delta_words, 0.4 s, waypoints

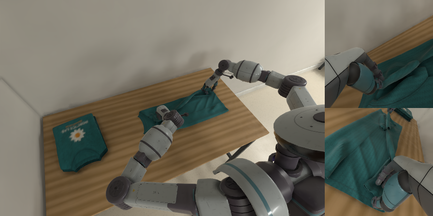R 432 1052 961, 15 99 6, -92 16 -36, 35, tips 22 30 153, 30 85 154, 5 86 154. L 27 995 645, -9 99 14, 54 17 -83, 0, tips 22 -55 152, 31 -69 156, 6 -62 154. Base. Camera 1080, 2 81 59, 100 -3 0

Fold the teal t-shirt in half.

R left 3 down 1 away 3 tipaway 0 open 1t500500500i500501500m500501500 L right 3 down 21 away 4 tipnear 1 ccw 2t501490496i498514495m501504498 B500500500
